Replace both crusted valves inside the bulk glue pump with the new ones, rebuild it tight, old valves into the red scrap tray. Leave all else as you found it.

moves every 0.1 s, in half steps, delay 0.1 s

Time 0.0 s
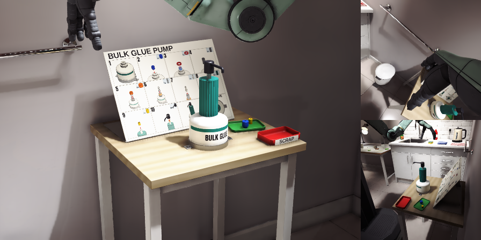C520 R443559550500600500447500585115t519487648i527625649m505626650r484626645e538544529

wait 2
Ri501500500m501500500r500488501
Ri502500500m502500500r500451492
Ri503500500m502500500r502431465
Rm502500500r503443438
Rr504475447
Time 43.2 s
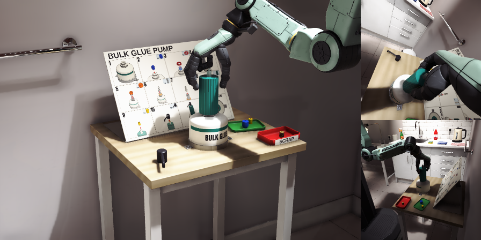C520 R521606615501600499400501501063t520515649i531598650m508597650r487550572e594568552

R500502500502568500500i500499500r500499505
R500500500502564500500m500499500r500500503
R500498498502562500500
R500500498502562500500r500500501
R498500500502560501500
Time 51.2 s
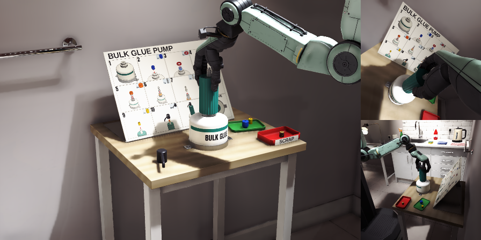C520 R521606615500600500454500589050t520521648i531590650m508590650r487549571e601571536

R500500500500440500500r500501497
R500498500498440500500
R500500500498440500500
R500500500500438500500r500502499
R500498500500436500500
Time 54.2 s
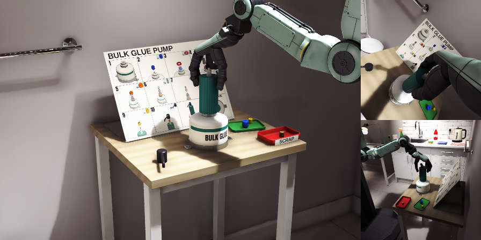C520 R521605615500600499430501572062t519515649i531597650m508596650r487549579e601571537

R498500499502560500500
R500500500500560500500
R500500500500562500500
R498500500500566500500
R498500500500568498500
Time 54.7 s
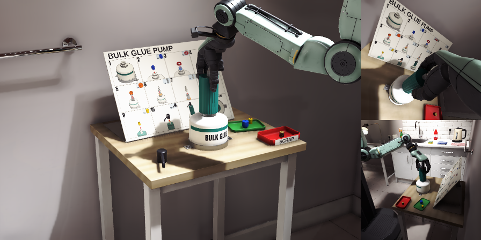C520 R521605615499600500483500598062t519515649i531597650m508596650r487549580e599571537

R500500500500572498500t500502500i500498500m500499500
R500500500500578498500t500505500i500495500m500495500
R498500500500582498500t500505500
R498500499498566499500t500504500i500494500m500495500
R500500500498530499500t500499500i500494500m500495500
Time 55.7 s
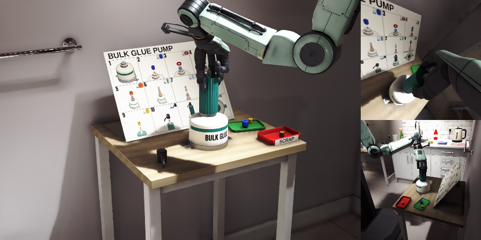C520 R521605615500600500546500589051t519521648i531590650m508591650r487549577e582567545

R502500500500422500500t501515498i499490499m500491498r500500497
R502500500500426500500r500500497
R500500500500430502500r500501497
R500500500500434502500
R502500500500438502500m500493499r500501497
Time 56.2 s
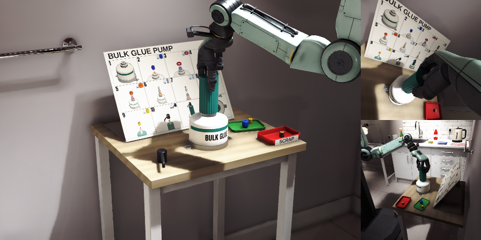C520 R521605615501600500477501597050t520520649i531589650m508589650r487549572e597571538

R502500500500440502500
R500500500500440502500i499491498m500493498r500501497
R500500500500440500500
R502500500500440500500
R502500500498438500500
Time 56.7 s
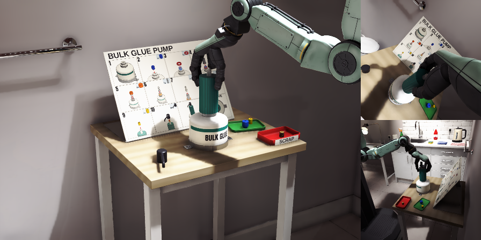C520 R521605615501600500427500568050t520521649i531589650m508590650r487551568e602571537

R500500500498436500500
R500500500498436500500
R502500500498434500500t499515498r500501499
R500500500500428500500
R500500500500424500500
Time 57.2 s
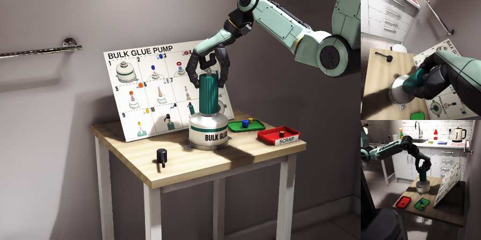C520 R521605615500600500401500511050t519521649i531589650m508590650r487552567e597570546

R500500502498418500500
R500500502498414500500
R500498502498426500500
R500496500500460498500
R500494500
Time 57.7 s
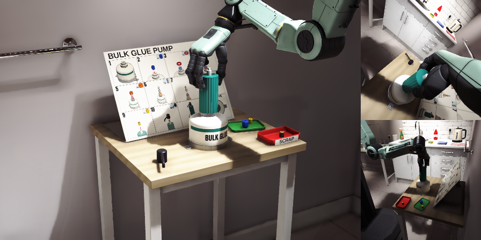C520 R521605615499600500416499446050t518520649i531589650m508590650r487552567e587564564

Rt502516497i499492499
hold
hold
hold
R500482500500502500500
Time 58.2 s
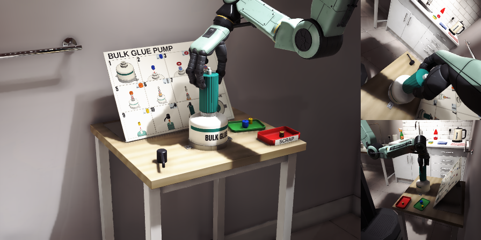C520 R521604615500600500419500442050t518521648i531589650m508590650r487552567e586563565

R500462498500504500500
R500446500500510500500
R500438500498518500500
R500434500498526500500
R500432500500530500500
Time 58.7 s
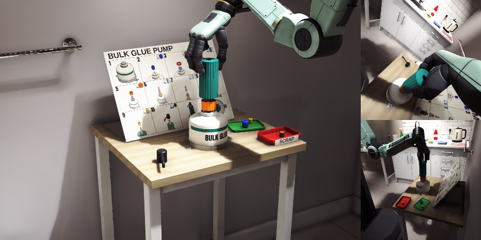C520 R521591615500600500413500451050t518521648i531589650m508590650r487552567e586563566

R500430500500534500500
R500430498500536500500
R500430500500536500500
R498432500500534500500
R487444497500526500500
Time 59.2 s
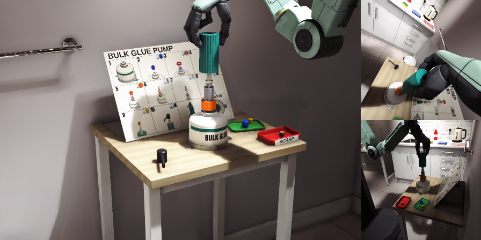C520 R521572615500600500401500483050t518521648i531589650m508590650r487552567e587563565

R472462495500518498500
R452486490498506499500
R437508487500496500500t503516498
R424534484500490500500
R417552482500488502500
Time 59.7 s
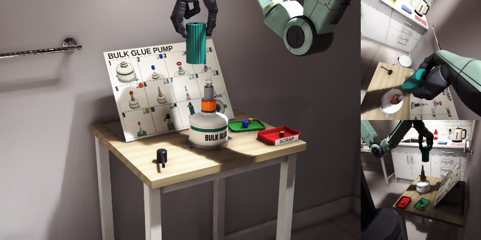C520 R509567613501600500400501492050t519521648i531589650m508590650r487552567e581561566

R419566484500490502500
R426574484500494502500
R432578484500504502500
R437584487502514501500
R441588488503518503500
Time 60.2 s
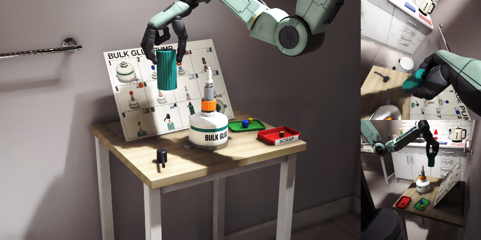C520 R487587608501600499401501489050t520521649i531589650m508590650r487552567e574560563

R447592487501520504500
R454596489500522502500
R461600492502522501500
R469600493503520503500t500516498
R480598495503520503500
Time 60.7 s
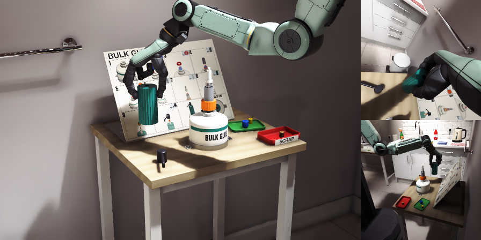C520 R474613606501600499400501508050t520521649i531589650m508590650r487552567e573562557

R489582497500516502500
R498562499500512502500
R500542500502508501500
R502530500
hold
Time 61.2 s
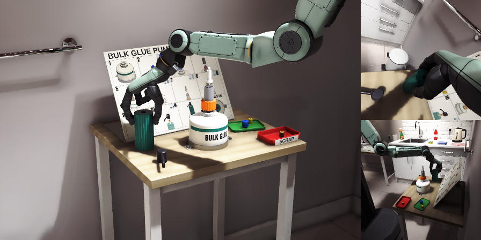C520 R471631605500600500402500520050t519521649i531589650m508590650r487552567e572562555

R502502500
hold
hold
R500502500500502500500t501512498i500494499m499494499
Rt500504500i500498500m500498500
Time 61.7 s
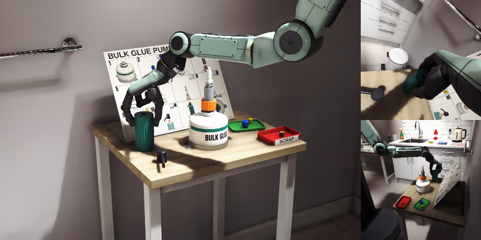C520 R472632605500600500402500520050t519521649i531589650m508590650r487552567e572562555

R500500500500502500500t500499500i500501500m501500500
Rm500501500
Ri500501500
Rt500499500i500501500m500501500
Rt500497500i500503500m500503500
R500492500500498500500t500493500i500507500m500507500r500498504
R500482500t501495500i500507500r500497507
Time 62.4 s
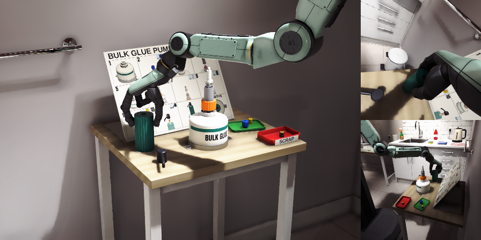C520 R472632605500600500402500522055t519518649i531592650m508592650r487552567e572562555

R500462500t501498500r500497508
R502442500500502500500r500499507
R509422502500508500500r500500505
R522412505500512500500t500503500i500499500m500498500r500500504
R539410508500514502500t500506500i500495500m500495500
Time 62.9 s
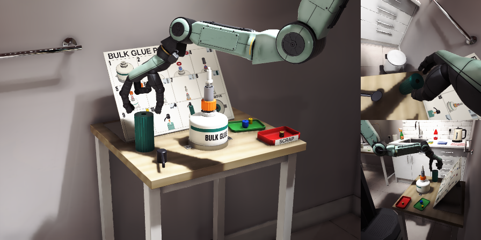C520 R472619605500600500403500523066t519513649i531599650m508599650r487548578e574563554

R554416511500516502500t500509500i500492500m500492500
R569426513498516500500t500511500i500490500m500490500
R579434517500514500500t500511500i500489500m500489500
R585444519500514500500t500510500i499489500m500489500
R592452520500514500500t500503500i499494500m500495500
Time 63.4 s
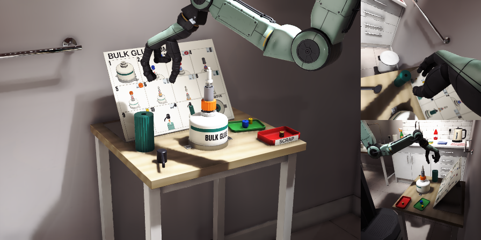C520 R486598608497600501407497536045t519524649i531589650m508588650r487548580e583567550

R596460519500514500500t500503500i500496500m500496500
R598470518500516500500t500501500
R592486520500514500500t500505499i500496499m500496499r500500498
R581502518500512500500t500502500i500499500m500499500r500500499
R552524511502510500500m500501500r500500501
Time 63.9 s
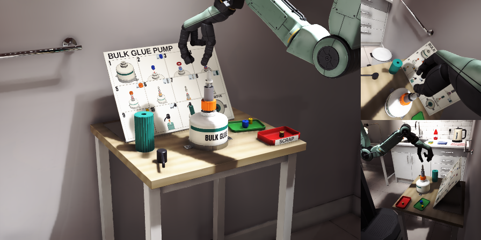C520 R514587614495600502413495550027t520532649i531579650m508578650r487548579e596570544

R526544504502508500500i500499500m500499500r500500501
R509544502t500504500i500495500m500495500
R502536501500500502500t500506500i500495500
R500522500500500502500i500495500m500495500
Rt500505500i500494500m500495500
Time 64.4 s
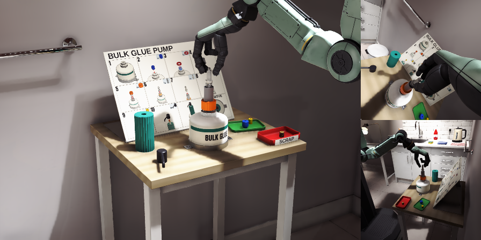C520 R521595615494600503416493554019t520536649i531574650m508574650r487548580e602571538

Rt500505500i500495500m500495500
Rt500505500i500494500m500495500
Rt500505500i500494500m500495500
Rt499500500i500494500m500499500
Rt500504499i499498499m500499499
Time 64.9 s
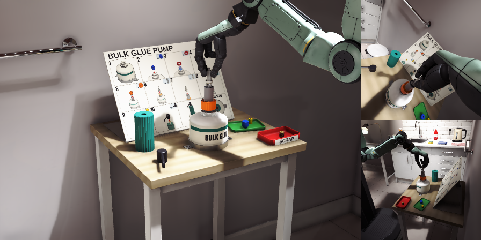C520 R521596615494600504416493554006t520542649i531567651m508568650r487548580e602571537

Rt501510497i499498498m500497498r500500497
Rt502514495i499496497m500495497r500500496
Ri499495498
Rt501511497i498493498m499494498r500500497
Rr500500497
